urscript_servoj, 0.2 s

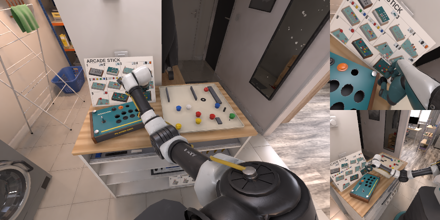R joints 49 8 67 -6 -80 19, 660 -343 113, 0 0 -100, 91 -41 0, 6, tips 18 32 107, 18 60 108, 7 45 63, -11 42 56, -22 42 51. Torso joints 364. Base. Head -38 42. Camera 72 -55 611, 57 -45 -69, -61 -79 2
servoj([0.8609, 0.1458, 1.1694, -0.1122, -1.3954, 0.3293])
rq_move(240)
set_thumb([0.018, 0.032, 0.107])
set_index([0.018, 0.060, 0.108])
set_middle([0.007, 0.045, 0.063])
set_ring([-0.011, 0.042, 0.056])
set_little([-0.022, 0.042, 0.051])
set_torso([0.364])
set_base([0.000, 0.000, 0.0000])
set_head([-0.6618, 0.7331])

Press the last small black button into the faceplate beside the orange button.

servoj([0.9100, 0.0521, 1.0716, -0.1609, -1.3382, 0.3011])
rq_move(255)
set_thumb([0.018, 0.036, 0.104])
set_index([0.019, 0.054, 0.105])
set_base([0.000, 0.000, -0.0003])
